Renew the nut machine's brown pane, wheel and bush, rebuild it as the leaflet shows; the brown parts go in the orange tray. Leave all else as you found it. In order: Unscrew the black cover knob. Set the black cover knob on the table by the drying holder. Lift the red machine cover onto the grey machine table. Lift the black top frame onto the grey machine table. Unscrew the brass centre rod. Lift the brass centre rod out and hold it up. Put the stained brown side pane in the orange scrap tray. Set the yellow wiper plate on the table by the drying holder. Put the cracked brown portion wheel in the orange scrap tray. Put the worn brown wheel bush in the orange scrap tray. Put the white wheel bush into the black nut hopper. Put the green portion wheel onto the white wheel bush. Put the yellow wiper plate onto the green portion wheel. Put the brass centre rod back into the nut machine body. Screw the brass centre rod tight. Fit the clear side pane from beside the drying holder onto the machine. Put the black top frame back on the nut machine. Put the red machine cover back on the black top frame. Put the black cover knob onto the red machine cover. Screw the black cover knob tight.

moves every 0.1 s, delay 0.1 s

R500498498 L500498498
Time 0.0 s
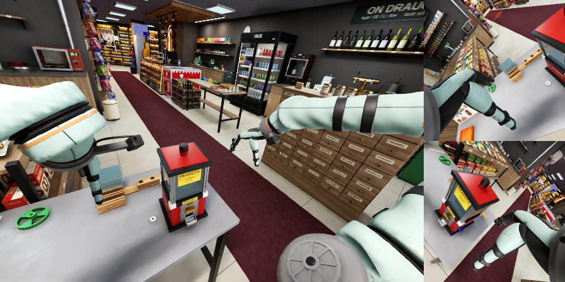C529 R532568354500600500431500572080t513490603i518589604m503590605e596507284 L444562308500600500569500428081t513510603i518411604m503410605e413510233 E456523

E509503
E531511
E562521
L500499499 E594533
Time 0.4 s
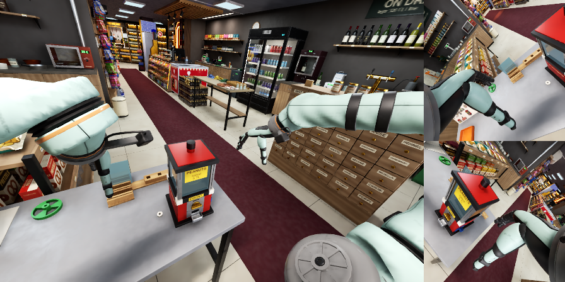C531 R541567352500600500436500577080t513490603i518589604m503590605e600506277 L450561312500600500564500423081t513510603i518411604m503410605e414509239 E460524

E621542
E637547
E641549
E633546
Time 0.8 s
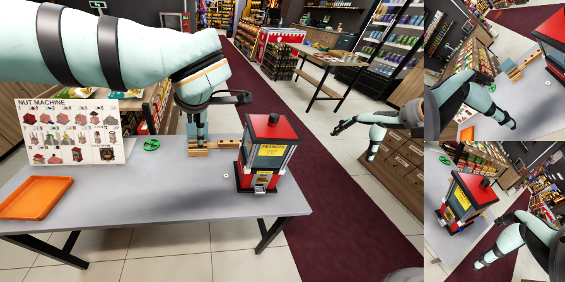C543 R598562316500600500483500599080t513490603i518589604m503590605e612501222 L499556327500600500517500401081t513510603i518411604m503410605e432504282 E490535

E613539
E583529
E548517
hold
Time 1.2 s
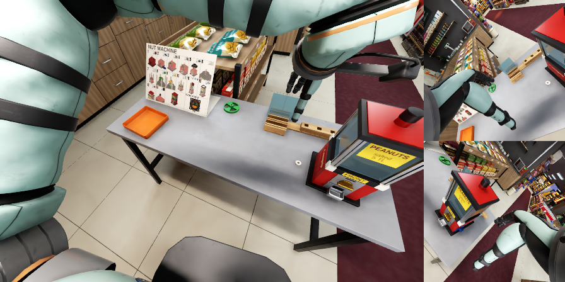C552 R628559264500600500530500596080t513490603i518589604m503590605e598498174 L545553318500600500470500404081t513510603i518411604m503410605e464501309 E517544

hold
hold
hold
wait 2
R499497499 L498497499
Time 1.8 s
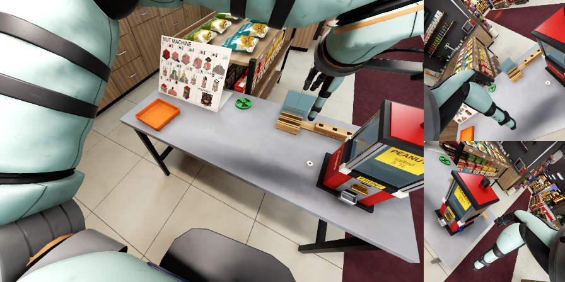C553 R629558258500600500534500594080t513490603i518589604m503590605e595498170 L549553316500600500466500406081t513510603i518411604m503410605e467500310 E520545

R499492499e503497498 L498492498e500489494
R498484498e506491496 L498483498e499475488
R498476497501500499500e507485495 L498476498501500499500e499469485
R498472497e506482496 L498472497e499469486
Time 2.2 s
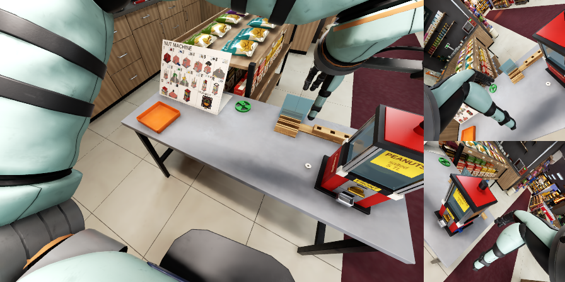C552 R630558259500600500534500594080t513490603i518589604m503590605e596500170 L549552318500600500466500406081t513510603i518411604m503410605e467499309 E520545

R498473499e507482499 L498474499e500472488
R499478501e507482500 L498479501e501476490
R499482501e507482500 L499482502e502478492
R499482501e507481500 L499482502e502478492
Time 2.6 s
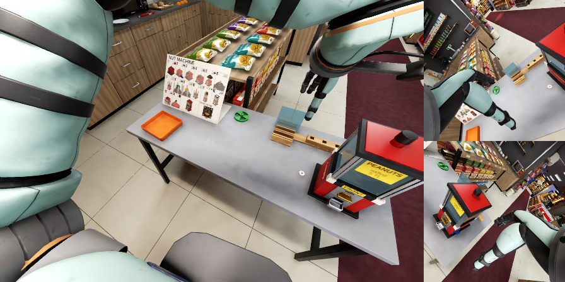C550 R632558264500600501534499594080t513490603i518589604m503590605e600503174 L551552323500600501466501406081t513510603i518411604m503410605e469497309 E520545

R499485501500500500500e507481502 L499486500500500500500e503479493
Re505489503 L499494499e503488496
R499498499500500500500 L498499500499500500500e502497498
R499499500 Le502501499
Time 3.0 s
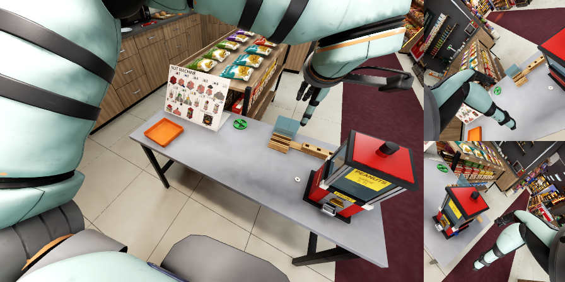C548 R633562267500600500534500594080t513490603i518589604m503590605e604503177 L552556326500600500466500406081t513510603i518411604m503410605e471496309 E520545

hold
hold
R498498499500500500500
R498499500
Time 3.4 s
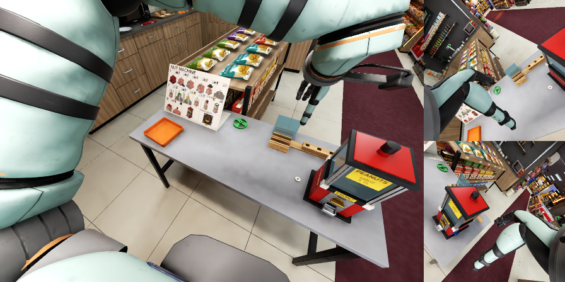C549 R633561267500600500534500594080t513490603i518589604m503590605e603503176 L552556326500600500466500406081t513510603i518411604m503410605e470496308 E520545

R498502506502499502500e511510503
R496507516504496505500e522521506 L499498499
R493511527504494507500e531529514
R488514539504492508500e536535524
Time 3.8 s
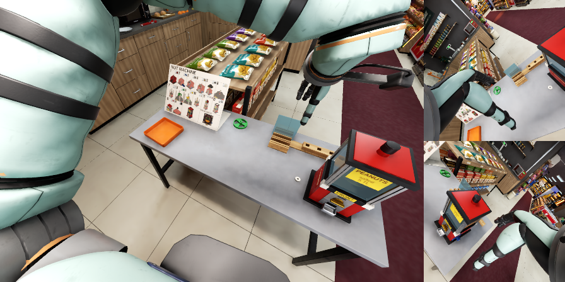C549 R632564273494600504530498595080t513490603i518589604m503590605e609508178 L552556326500600500466500406081t513510603i518411604m503410605e471496309 E520545

R478515550504489507500e537536537
R467513558502485504500e534532551
R457508563501483501500e526521562
R450504561500483497500e516511567
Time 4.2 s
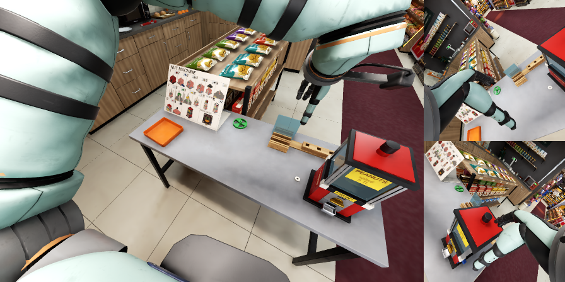C549 R621571296484599504512498599080t513490603i518589604m503590605e624523194 L552556326500600500466500406081t513510603i518411604m503410605e470496308 E520545

R447497555500484493500e506502566
R451495545500486491500e498496559
R459493534500489491500e493491547
R471493522500492492500e492492534
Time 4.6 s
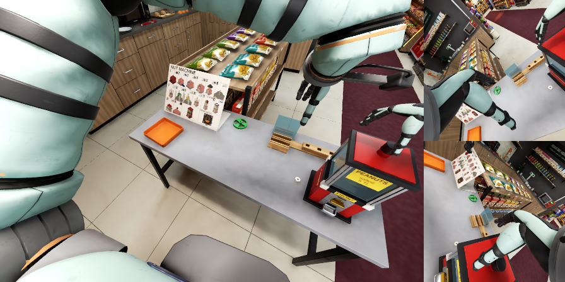C549 R600571318494600500488500599080t513490603i518589604m503590605e628525222 L552556326500600500466500406081t513510603i518411604m503410605e470495308 E520545

R484495511501496495500e495496518
Re498498506
R498498499
hold
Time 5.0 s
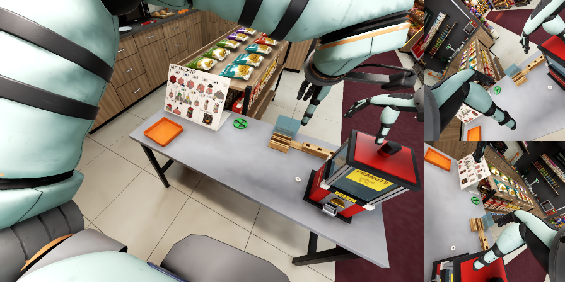C549 R595570323500600500483500599080t513490603i518589604m503590605e625522231 L552556325500600500466500406081t513510603i518411604m503410605e471495308 E520545

hold
hold
hold
R498497499
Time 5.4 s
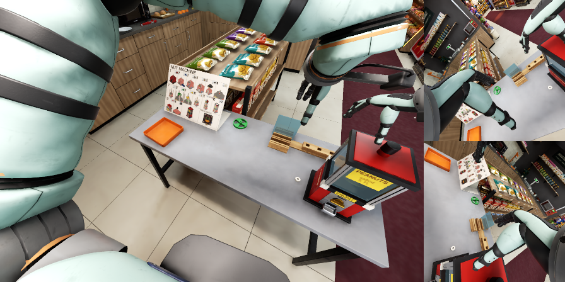C549 R595570323500600500483500599080t513490603i518589604m503590605e625522231 L552556325500600500466500406081t513510603i518411604m503410605e470495308 E520545

R497496498
hold
hold
hold
hold
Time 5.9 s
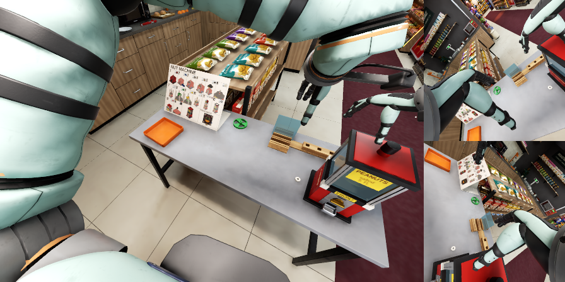C549 R594569323500600500483500599080t513490603i518589604m503590605e625521231 L552556325500600500466500406081t513510603i518411604m503410605e470495308 E520545

L499500498499501499500
L501502495497502498500
L503504491494503497500e500504503
L505506487490504495500e499504504
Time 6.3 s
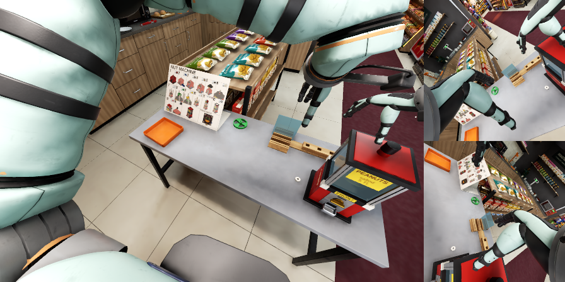C549 R594569323500600500483500599080t513490603i518589604m503590605e625521231 L553557324502600496464497407081t513510603i518411604m503410605e470496309 E520545

L508506483487504492500e497506506
L510505479484505490500e496507508
L512504475480505488500e494509509
L514501472477505485500e493510510
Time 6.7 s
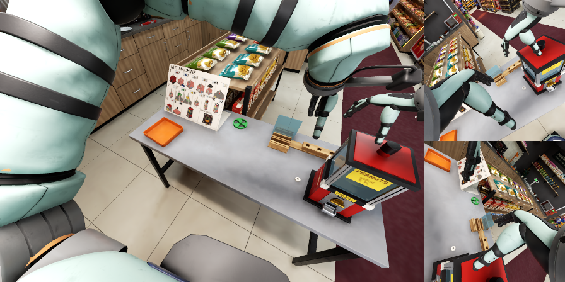C549 R594569323500600500483500599080t513490603i518589604m503590605e625522231 L558560315513596474456482412081t513510603i518411604m503410605e469498311 E520545

L516496470475504482500e492513512
L517487471472501479500e490514513
L518479474469499476500e489515513
L518470479467496473500e488517514
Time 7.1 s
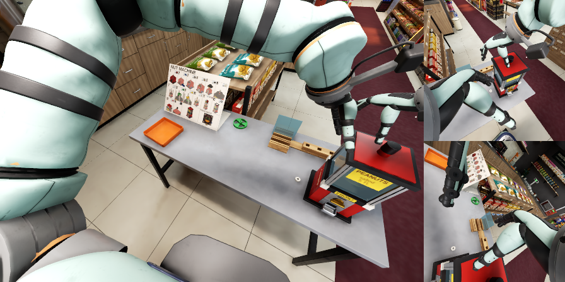C549 R594569323500600500483500599080t513490603i518589604m503590605e625521231 L567556301535572440445464425081t513510603i518411604m503410605e465502315 E520545

L516461489466491471500e486519515
L513455503465486470500e486519514
L509452519463482469500e486520513
L505451533462477470500e488520512
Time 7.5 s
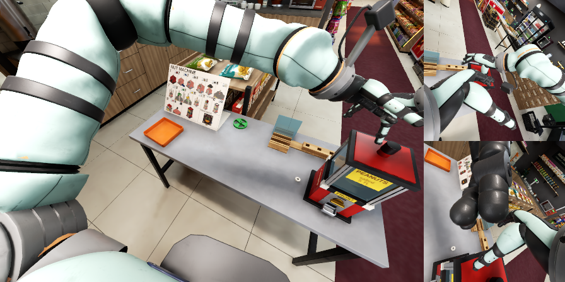C549 R594569323500600500483500599080t513490603i518589604m503590605e625521231 L575537298565513425437454437081t513510603i518411604m503410605e460508320 E520545

L502454543461473473500e492519510
L499460544461473477500e497515507
L497470544462472483500e503511504
L495481543463471488500e507508502
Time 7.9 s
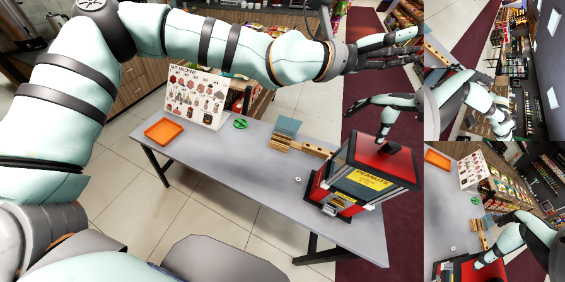C549 R594569323500600500483500599080t513490603i518589604m503590605e626521231 L577517318581452467442441444081t513510603i518411604m503410605e456515323 E520545

L492496542464471492500e510507501
L487510539465471497500e510507501
L482520534465471502500e509507501
L478526528467471506500e509505500
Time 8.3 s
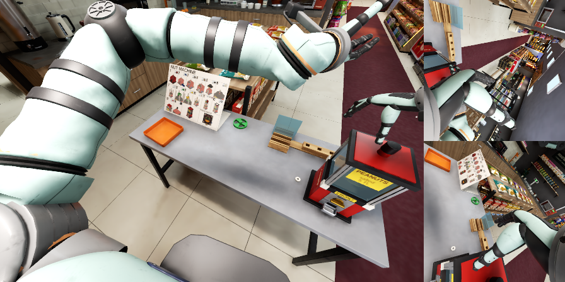C549 R594569323500600500483500599080t513490603i518589604m503590605e625521231 L573518339577445532458419460081t513510603i518411604m503410605e459517324 E520545

L475529523469473510500e509503499
L473530520468475512500e508505500
L469534517467477513500e507510502
L465540514465477514500e503512503
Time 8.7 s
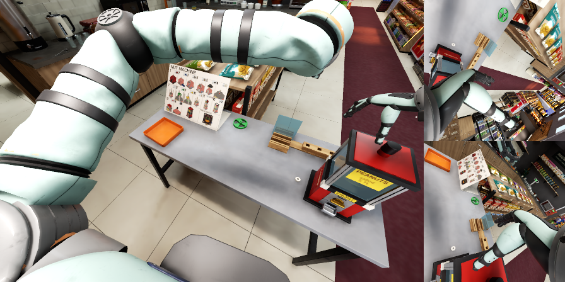C549 R594569323500600500483500599080t513490603i518589604m503590605e625521231 L562533351561483578482402493081t513510603i518411604m503410605e462520325 E520545

L463544509464478514500e503513503
Re499500502 L463543501464480514500e503513503
L466537493466483514500e502514503
L469530488468487513500e503514503
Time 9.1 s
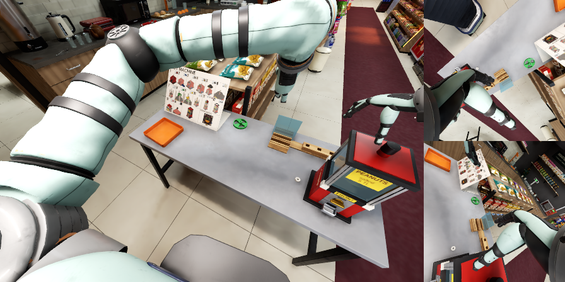C549 R594570323500600500483500599080t513490603i518589604m503590605e625521231 L545554353533538586498409541081t513510603i518411604m503410605e462525326 E520545

L473522486471490512500e503511502
L476517485474492510500e502511502
L480513485476494509500e501509501
L483508486478496507500e502508501
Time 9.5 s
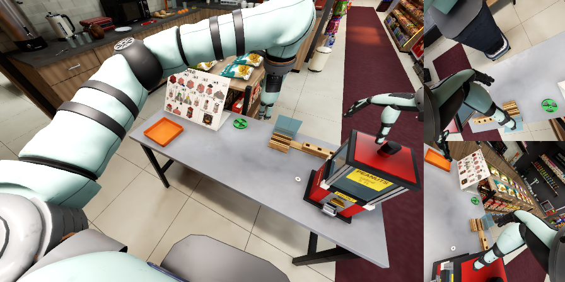C549 R594569323500600500483500599080t513490603i518589604m503590605e625521231 L534565347513575565503434575081t513510603i518411604m503410605e462530327 E520545

L485505488481498506500e501509501
L488503490485499505500e503509501
L491502492488499503500e503507501
L493501494491499502500e500503500
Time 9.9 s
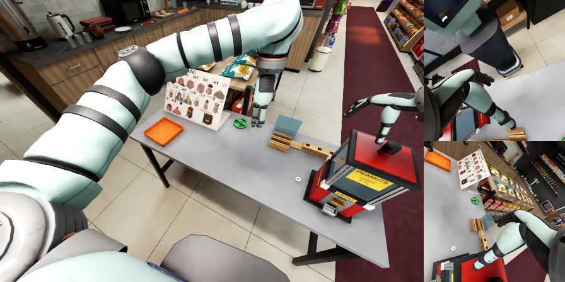C549 R594569323500600500483500599080t513490603i518589604m503590605e625521231 L528568341504590544506456590081t513510603i518411604m503410605e462533328 E520545

L494499495493500502500e502502500
hold
L498499498499500500500
hold
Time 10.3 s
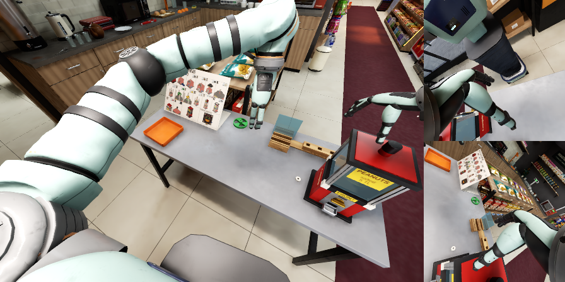C549 R594569322500600500483500599080t513490603i518589604m503590605e625521231 L526568339502593536507464593081t513510603i518411604m503410605e462534328 E520545

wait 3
L498498499
L497497499
hold
hold
